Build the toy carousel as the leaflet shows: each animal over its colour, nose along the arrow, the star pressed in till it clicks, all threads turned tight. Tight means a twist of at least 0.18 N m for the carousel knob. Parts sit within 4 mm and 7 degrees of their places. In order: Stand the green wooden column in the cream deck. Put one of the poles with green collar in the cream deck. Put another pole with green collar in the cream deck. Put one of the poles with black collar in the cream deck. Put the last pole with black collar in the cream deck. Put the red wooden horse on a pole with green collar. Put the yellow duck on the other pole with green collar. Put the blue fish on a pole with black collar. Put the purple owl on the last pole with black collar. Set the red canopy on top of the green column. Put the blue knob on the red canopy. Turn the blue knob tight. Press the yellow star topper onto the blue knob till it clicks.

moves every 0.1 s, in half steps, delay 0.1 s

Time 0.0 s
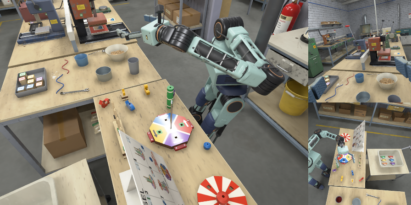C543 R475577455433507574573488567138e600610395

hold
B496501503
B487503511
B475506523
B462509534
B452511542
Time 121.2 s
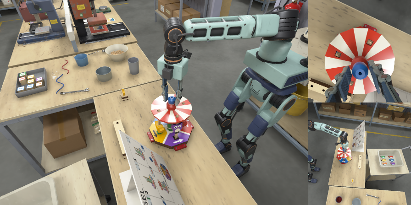C543 R513633397499600500591501460040e601565407

R500498500500390500500
R500498500500392500500
R500500500499390503500
R500500500499390503500
R502500499500392500500
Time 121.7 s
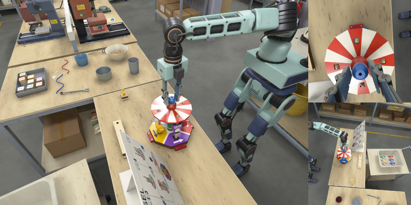C543 R513632397499600500582501558040e600560410

R500500500500390500500
R500500500500392500500
R502500499500392500500
R500498500501390502500
R500500500501392502500
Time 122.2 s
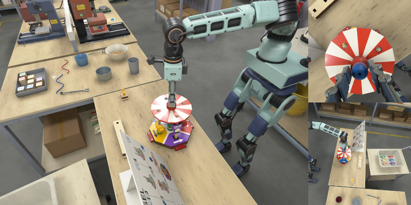C543 R513633397500600501484499599040e600555414

R500500500500390500500
R498500501500392500500
R500500500500392500500
R500498500498392501500
R500500500500392500500
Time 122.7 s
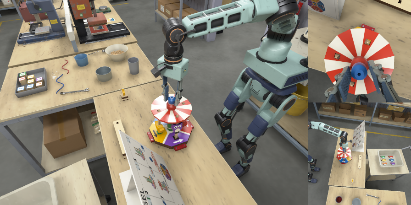C543 R513633397499600501408499538040e598551418

R500500500500390500500
R500500500500390500500
R500498500500392500500e498496505
R500498500500390500500
R502500499500390500500e502500499
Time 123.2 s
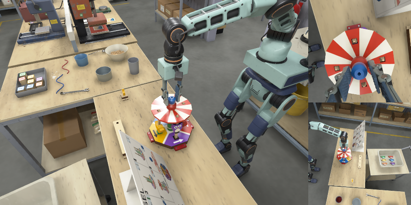C543 R513632397499600501419500441040e597549421

R501500502500392500500
R502502499500398500500
R498500501500434500500
hold
hold
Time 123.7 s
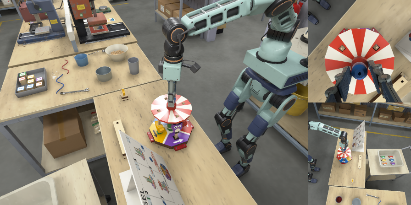C543 R513633397499600500485500401040e597548422

R500500500500500500478
hold
hold
hold
hold
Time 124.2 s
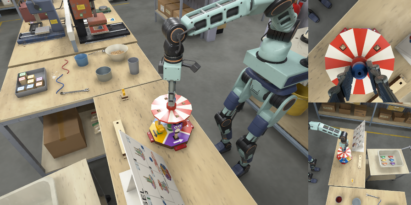C543 R513633397499600501486501401031e596548422

hold
R500500500500508500500
R500500500500546500500
R500500500500586500500
R500500500500606500500
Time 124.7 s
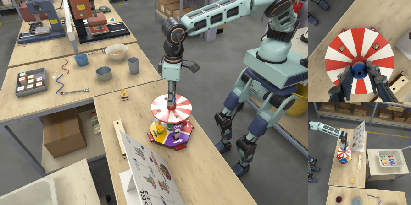C543 R513633397499600501463500407030e597549421

R500500500500608500500
R500500500500608500500
R499500498500608500500
R499500498500610500500
R499502498500608500500
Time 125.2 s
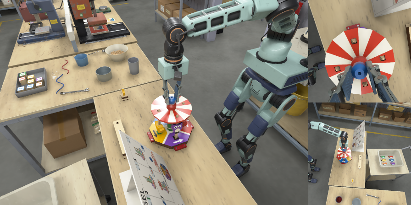C543 R513633397499600500404500472030e598552417

R500502500500608500500e506518481
R500502500500610500500
R498502501500610500500
R498502501499608498500
R498502501499608498500
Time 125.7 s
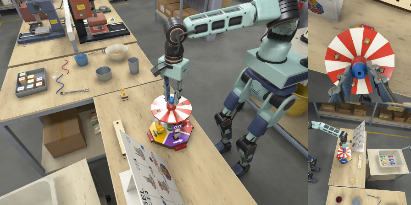C543 R513632397499600500433499574030e600557412

R498502501501610497500
R498502501500610500500
R498502501500610500500
R498502501500610500500
R498502501500610500500
